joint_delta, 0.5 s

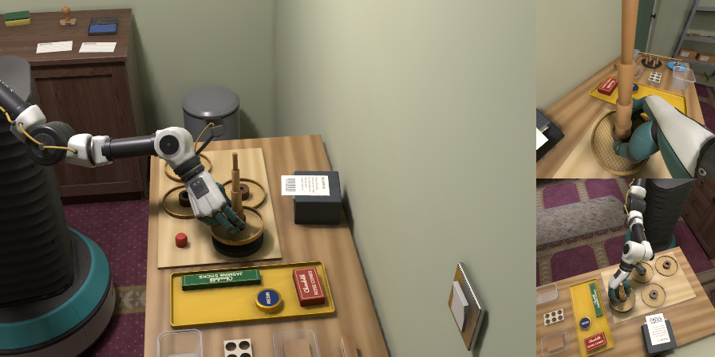R joints 42 34 57 -6 -62 93, 599 -631 74, 54 -3 -84, -6 -100 0, 36, tips 16 20 124, 24 70 125, 7 71 126, -10 43 55, -22 42 51. Torso joints 290. Base. Camera 350 -1749 1095, 22 75 -62, 96 -28 0

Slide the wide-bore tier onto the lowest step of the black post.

R446534600544446505535t499484500i499520500m500519500r500498504l501497505 B500500500
